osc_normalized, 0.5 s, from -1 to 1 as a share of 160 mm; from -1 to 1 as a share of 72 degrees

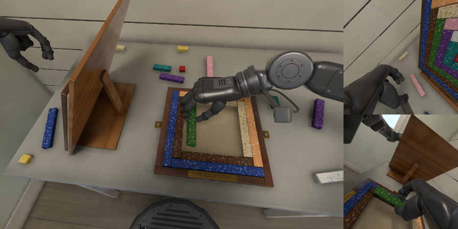R 393 -18 871, -10 33 -94, 4 94 33, 18, tips 15 30 124, 24 63 125, 6 64 125, -10 42 56, -22 41 51. L 479 406 954, 1 0 -100, -98 17 -1, 34, tips 15 -22 125, 24 -72 126, 6 -72 126, -10 -40 66, -21 -38 59. Base. Head 6 47. Camera 158 10 1241, 54 7 -84, 10 -99 -2

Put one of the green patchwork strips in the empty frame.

[0.004, 0.017, -0.032, 0.000, 0.000, 0.000, 0.94, 0.000, 0.000, 0.000, 0.000, 0.000, 0.000, 0.000, 0.000, 0.000, 0.000, 0.000, 0.000, 0.000, 0.000, 0.000, -0.001, -0.002, 0.001, 0.000, 0.000, 0.000, 0.28, 0.000, 0.000, 0.000, 0.000, 0.000, 0.000, 0.000, 0.000, 0.000, 0.000, 0.000, 0.000, 0.000, 0.000, 0.000, 0.000, 0.000, 0.000, 0.000, 0.000]
